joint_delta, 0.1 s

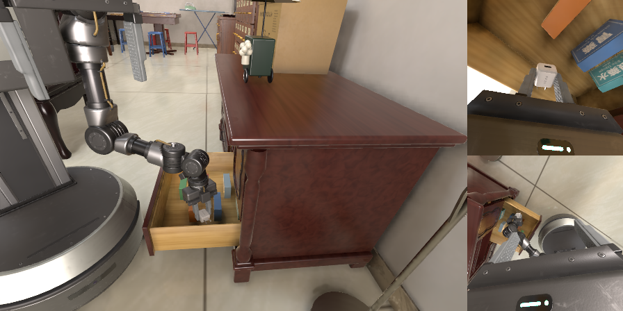R joints 133 -18 -121 76 -55 50 -172, 493 92 642, 0 0 -100, 0 -100 0, 110. L joints -1 -8 28 91 -2 -80 139, 401 352 106, 17 -5 -98, 25 97 0, 36. Torso joints 369. Camera 809 -21 720, -51 67 -55, 77 63 5

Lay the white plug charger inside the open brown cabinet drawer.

L501502500486501512499464
